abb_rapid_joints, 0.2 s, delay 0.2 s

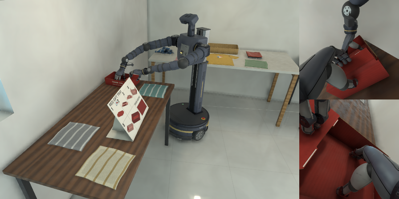R joints 80 25 -97 44 104 -39 -19, 750 -201 796, 3 1 -100, 86 52 3, 96, tips 17 -9 122, 21 104 125, 4 106 126, -12 107 122, -28 103 103. L joints 84 19 -106 75 70 -5 21, 658 -82 860, 28 -40 -87, -50 71 -49, 53, tips 15 -13 124, 21 -81 126, 4 -81 125, -12 -80 122, -28 -83 109. Torso joints 616. Base. Camera 1477 1629 1703, -43 -75 -50, -86 51 -1
T_ROB_R: MoveAbsJ [80.1,25.2,-96.7,43.5,103.9,-38.7,-19.5], vmax, fine, tool0;
T_ROB_R: g_MoveTo 96.0;
T_ROB_R: Set_thumb [16.6,-9.3,122.2];
T_ROB_R: Set_index [20.9,103.9,124.8];
T_ROB_R: Set_middle [4.5,106.0,125.6];
T_ROB_R: Set_ring [-12.1,107.2,121.6];
T_ROB_R: Set_little [-27.9,103.3,102.8];
T_ROB_L: MoveAbsJ [84.2,18.8,-106.2,74.8,69.7,-5.3,20.6], vmax, fine, tool0;
T_ROB_L: g_MoveTo 53.0;
T_ROB_L: Set_thumb [14.9,-13.1,124.5];
T_ROB_L: Set_index [21.0,-80.7,125.5];
T_ROB_L: Set_middle [4.3,-81.5,125.4];
T_ROB_L: Set_ring [-12.2,-80.1,121.7];
T_ROB_L: Set_little [-27.5,-83.0,109.3];
Set_torso [615.8];
Set_base [0.0,0.0,0.0];

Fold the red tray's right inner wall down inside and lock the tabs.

T_ROB_R: MoveAbsJ [79.4,24.9,-96.4,42.8,104.2,-38.4,-20.2], vmax, fine, tool0;
T_ROB_R: Set_thumb [17.7,-8.0,123.1];
T_ROB_R: Set_index [21.0,105.8,123.8];
T_ROB_R: Set_middle [4.0,104.4,125.3];
T_ROB_R: Set_ring [-12.5,106.6,121.6];
T_ROB_R: Set_little [-28.1,104.5,102.5];
T_ROB_L: MoveAbsJ [84.8,18.5,-107.1,74.4,70.4,-4.9,20.4], vmax, fine, tool0;
T_ROB_L: g_MoveTo 56.9;
T_ROB_L: Set_thumb [14.9,-10.2,124.5];
T_ROB_L: Set_index [21.5,-81.8,125.5];
T_ROB_L: Set_middle [4.3,-82.2,125.4];
T_ROB_L: Set_ring [-12.2,-82.3,121.7];
T_ROB_L: Set_little [-27.4,-84.8,109.2];
